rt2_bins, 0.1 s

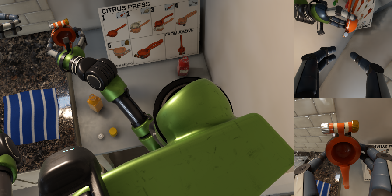R 614 -175 397, 90 -26 -35, -29 -96 -2, 69, tips 0 -44 145, 12 44 147, -12 41 147. L 674 -71 516, -31 -91 -27, 88 -17 -45, 34, tips 0 26 145, 12 -25 146, -12 -25 146. Base. Camera 8 -57 1347, 26 -20 -94, -61 -79 0

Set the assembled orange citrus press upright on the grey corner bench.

0 121 125 117 133 146 127 144 128 128 128 128 128 128 128 128 128 128 128 128 128 128 128 186 128 128 128 128 128 128 128 128 128 128 128 128
